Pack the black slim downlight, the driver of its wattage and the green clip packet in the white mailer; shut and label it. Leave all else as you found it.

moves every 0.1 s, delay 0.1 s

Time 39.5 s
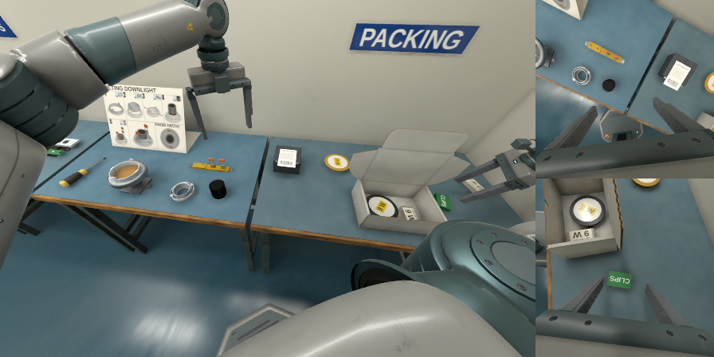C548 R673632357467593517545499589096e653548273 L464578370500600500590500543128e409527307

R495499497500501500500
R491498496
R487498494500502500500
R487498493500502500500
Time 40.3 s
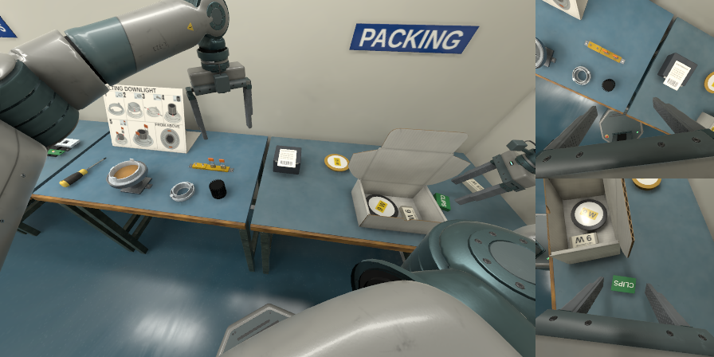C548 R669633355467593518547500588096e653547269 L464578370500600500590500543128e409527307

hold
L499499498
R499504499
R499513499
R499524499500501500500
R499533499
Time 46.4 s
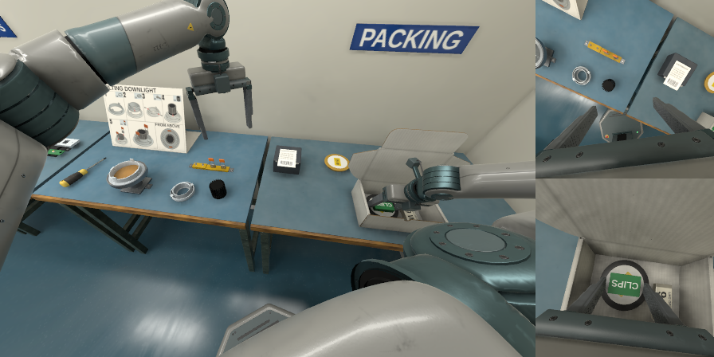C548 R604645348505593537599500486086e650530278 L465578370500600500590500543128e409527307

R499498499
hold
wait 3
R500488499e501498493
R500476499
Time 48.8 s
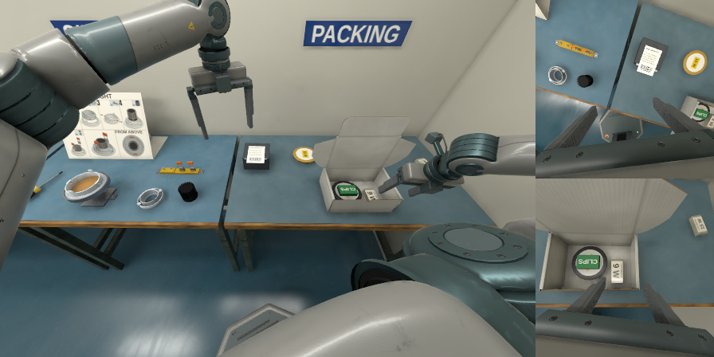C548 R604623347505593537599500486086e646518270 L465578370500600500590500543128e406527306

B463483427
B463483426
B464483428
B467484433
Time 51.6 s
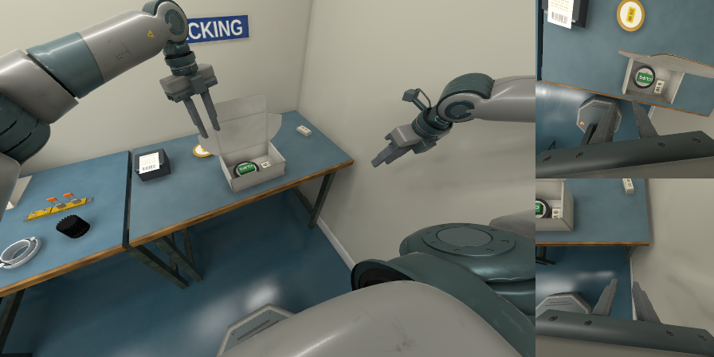C548 R587601363495594533596495528036e647517278 L449582374514599498564492577036e397532304

R468487526499477498500 L475508508497479493500
R468489526499477497500 L480507508498478493500
R468489527499477497500 L481507509498478493500
R466490529498476497500 L480508510498478493500
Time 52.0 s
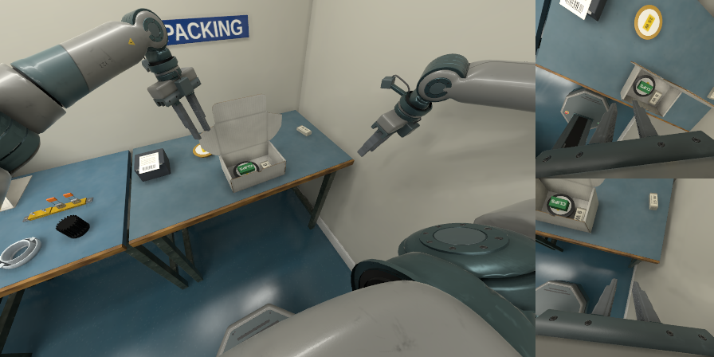C548 R576598372489595529585493552036e646527292 L441585377523597500542490590036e391536302

R464490531498476498500 L479508511498478493500
R462491533498476498500 L478509512498478493500
R461491534499477498500e453581572 L478509512498479493500
R461491534499477497500 L479509512498479493500
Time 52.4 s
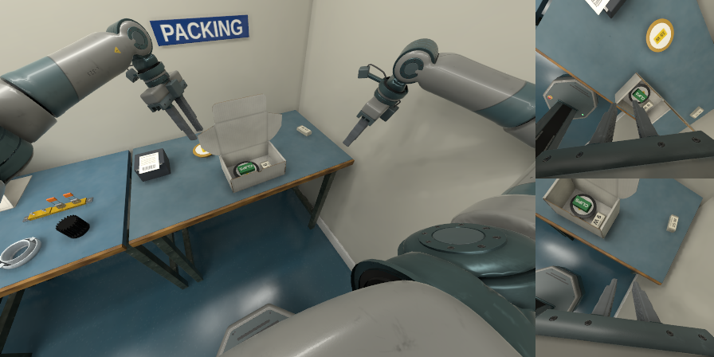C548 R565595383484596523567493574036e640549312 L435588381530595504517491598036e386539299

R461491533499477497500e445543561 L480508512498478493500
R462491531499476496500e448522553 L483508511498478493500
R464491529499476496500e454503545 L484508510498478493500
R466492528499476497500e460492538 L483511513498479493500
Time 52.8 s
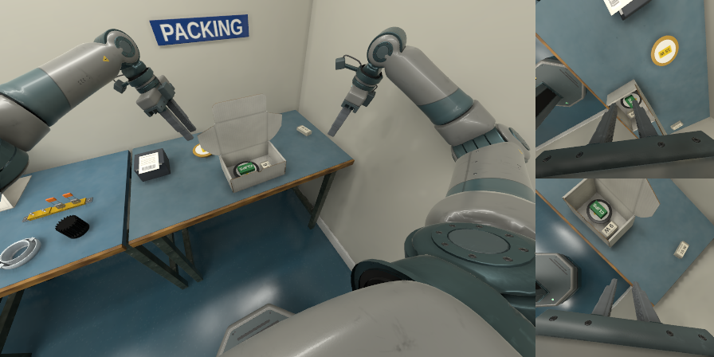C548 R552592394482597516545493589036e624567332 L429592385536593509492493599036e383543297

R467493527499477497500e462487534 L483515517498479494500
R466493529499477498500e462482532 L489517518498479494500
R463493532499478498500e457479533 L497517517498481494500
R458493537499479498500e450478534 L502514513499485495500
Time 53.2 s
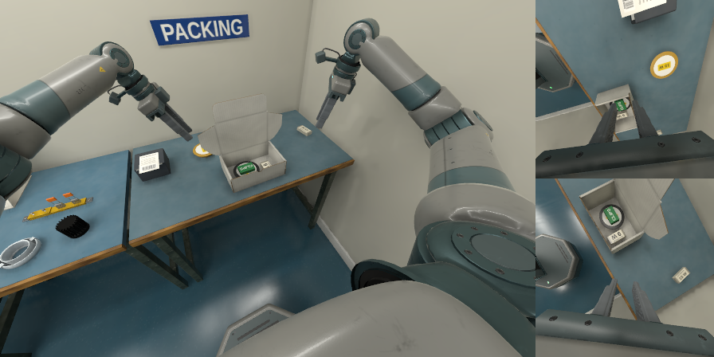C548 R541590404481598509519495598036e611563344 L424596391540590516468497595036e381547297

R453493540499479497500e439479536 L504510509499489496500
R453495539499479497500e435481534
R455497536500478497500 L501502501500497499500
R458499533500477498500
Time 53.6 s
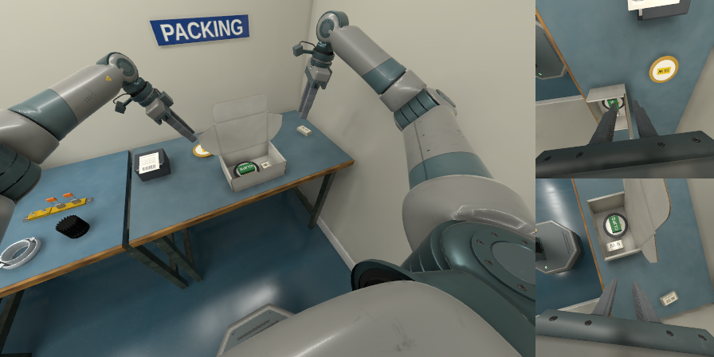C548 R527589417483598502494497600036e593556355 L425600394541589519457500590036e382550297

R460500531500477498500
R460501531499478498500
R461501530499480498500
R468501524500484498500
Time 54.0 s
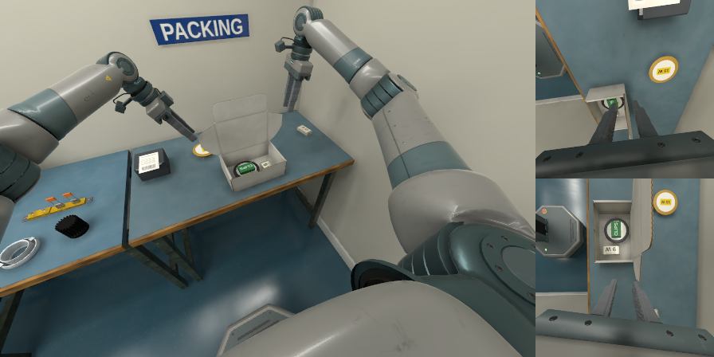C548 R513589428485599496468499595036e571550363 L425600394541589520456500590036e382550297

R478500516501489498500
R489500508501494499500
R496500502 L501498498
hold
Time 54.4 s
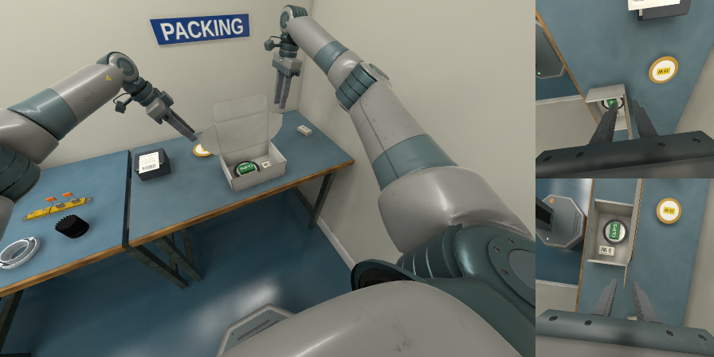C548 R507589434488599493456500590036e555545365 L426600394541589520456500590036e383550297

hold
hold
hold
hold
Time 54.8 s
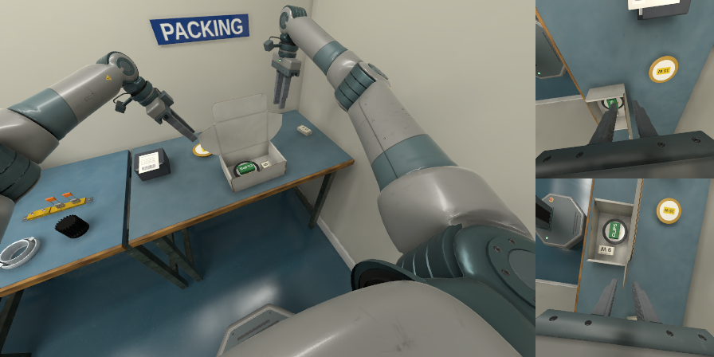C548 R506589434488599494456500590036e554545365 L426600394541589520456500590036e382550297

hold
R500498497
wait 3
R498507497500499500500 L504506499500499500500
R497516498 L508514501
R496526497 L512524503500499501500
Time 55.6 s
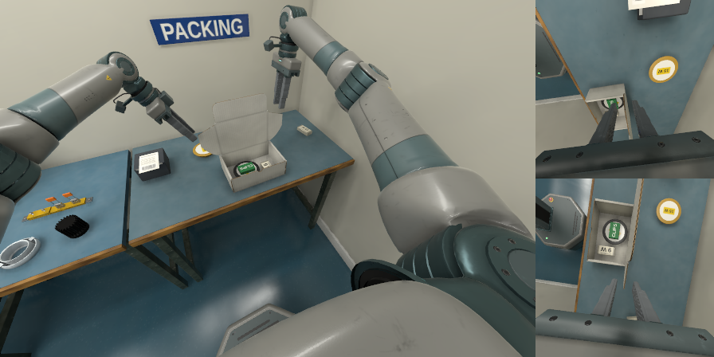C548 R506590434487599494456500590036e554546365 L426600395541589520456500590036e383550297

R495532497 L514529505
R496532496 L514529505500499500500
R496527496 L512525504
R497517497 L508516502
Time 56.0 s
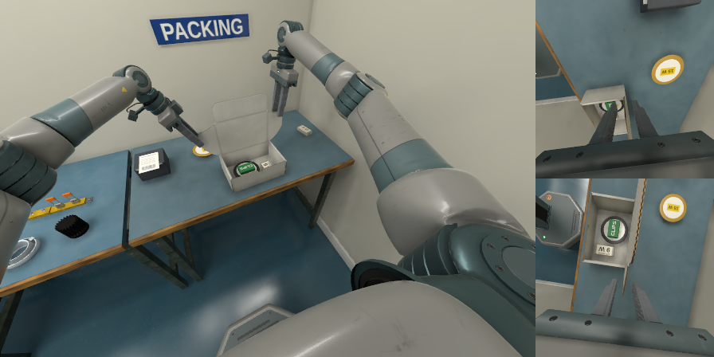C548 R505599433488599494456500590036e555552365 L430609396540589520455500590036e385554299

R498508497500499500464 L504508500501500500464
R499502498 L501503499
R499501498
L500500498500500500500
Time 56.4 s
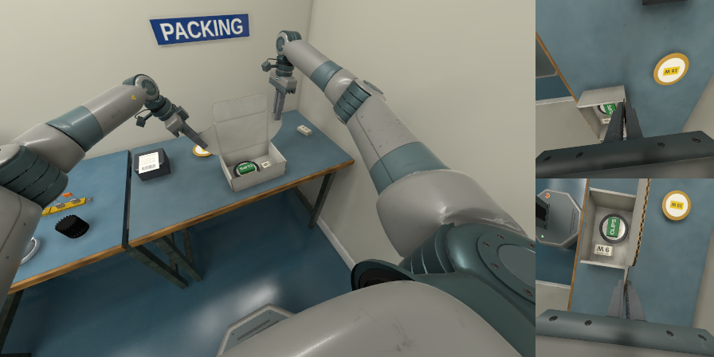C548 R504604433488599493455500589003e555555365 L432613397540589520455500589003e387557299

hold
hold
R500500496500504500500 L501500497500496500500
R501500495500509500500e504501500 L502500495500491500500
R502500492500515500500e511504499 L504500493500485500500
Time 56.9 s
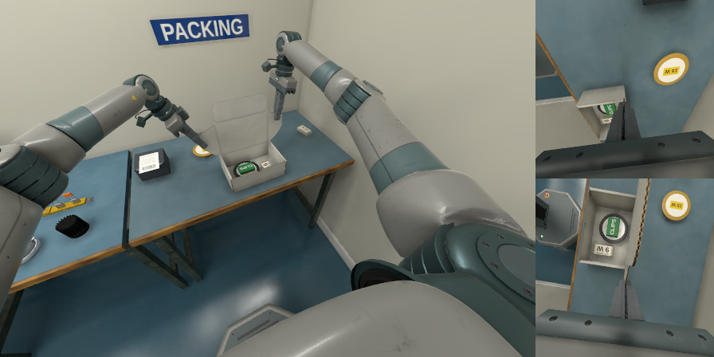C548 R504604433487599494456500590002e555555365 L432613397540589521454500589002e387557300

R502500491500519499500e512505498 L505500491500481500500
R502500490500522499500e513506498 L507500490500478500500
R501500489500524499500 L508500489500476500500
R501500489500525499500 L509500490500476500500
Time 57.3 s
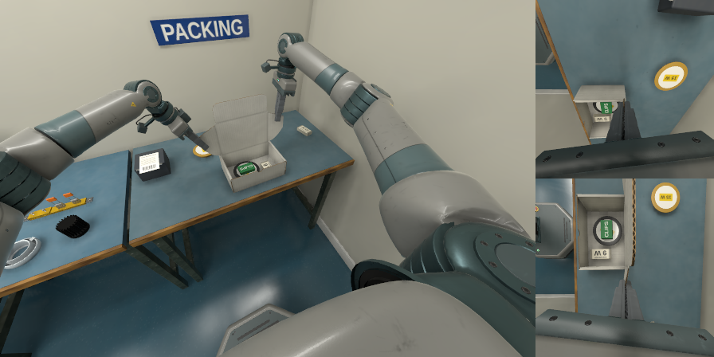C548 R505604431486599497474499596002e561557365 L434614395535589529438499578002e380557296

R500501489500525500500 L509500490500476500500
R499501489500525500500 L510500491500476500500
R499501488500525500500 L511500491500476500500
R498501488500525500500 L511500492500476500500
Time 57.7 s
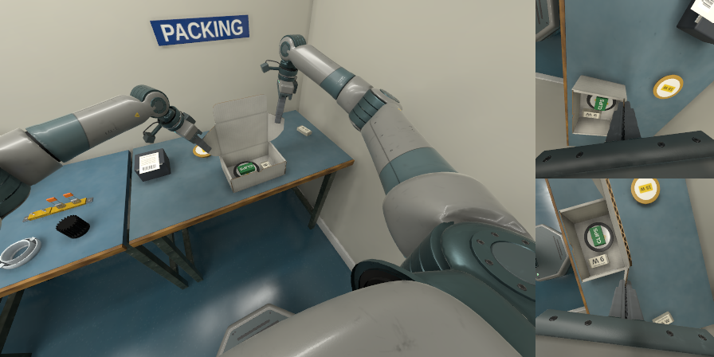C548 R505605428485599501502499600002e568560364 L436614393526589538419499558002e376554293

R498501488500524500500 L511500493500476500500
R498501488501524501500 L512501493501476500500
R498502487502524502500 L512502493503476501500
R498502486503524503500 L513502493504477501500
